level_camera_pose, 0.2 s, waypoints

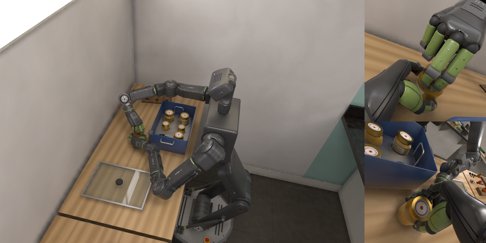R -174 1254 1256, 1 100 0, 70 0 -72, 53, tips 15 12 125, 24 82 126, 6 79 125, -10 40 66, -21 40 60. L -170 1307 1257, -1 44 90, 100 0 1, 61, tips 16 -9 124, 24 -85 125, 6 -86 125, -10 -43 56, -22 -42 51. Base. Camera 1348, 6 68 73, 100 -9 0
R456813564501600500570500428053t500500500i500500500m500500500r500500500l500500500 L457827564499544590600500501061t500500500i500500500m500500500r500500500l500500500 B500500500

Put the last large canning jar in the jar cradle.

R456813564501600501565500424038t501509499i500495500m500497500l500500499 L457827564499544590600500501046t502468494i499517498m500516497
